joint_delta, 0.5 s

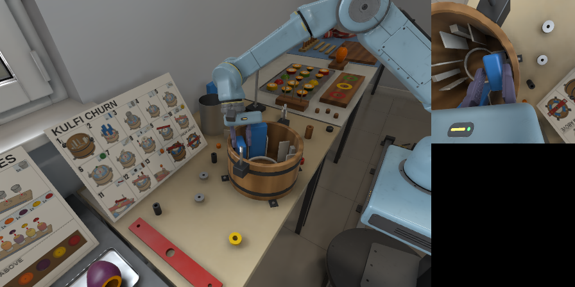R joints -14 46 16 81 -3 78 40, 544 304 141, -35 36 -86, 71 71 1, 31. Torso joints 473. Base. Camera 240 742 564, 52 -59 -62, -78 -62 -6

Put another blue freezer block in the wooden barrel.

R498488499479485539499499
